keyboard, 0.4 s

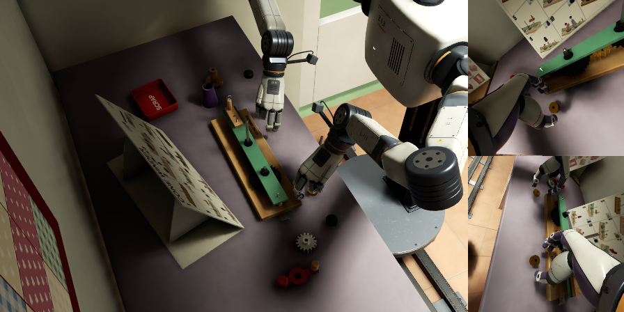R 39 1202 1045, -13 99 6, -8 5 -100, 54, tips 15 12 124, 24 82 125, 6 81 126, -10 40 66, -22 39 60. L 133 1207 812, 0 100 0, 80 0 60, 58, tips 15 -12 125, 24 -81 126, 6 -89 126, -10 -40 65, -22 -39 60. Base. Camera 1252, -5 80 60, 100 6 0

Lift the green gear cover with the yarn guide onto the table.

R> a40 r55 s16 k2 e27 l2 x1 L> a59 r43 s24 e9 x3 middle 0 6 0
